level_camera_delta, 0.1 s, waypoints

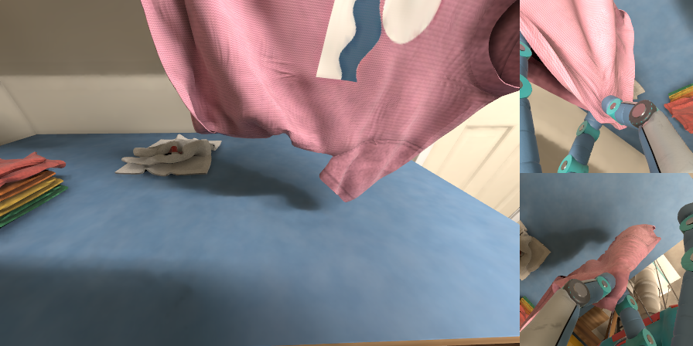R 220 -281 236, -1 96 28, 2 28 -96, 0, tips 0 1 123, 75 0 122, 0 10 126, -83 0 119. L -95 -176 228, -1 96 27, 2 27 -96, 0, tips 0 4 124, 77 0 122, 0 -9 127, -81 0 120. Base. Head 3 32. Camera 251, 0 52 85, 100 0 0

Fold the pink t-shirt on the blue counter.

R518496498501500500500t500527477i500500500m500458459r498500498 L522506500501500500500t500472476i500500500m500543459r497500497 E499500
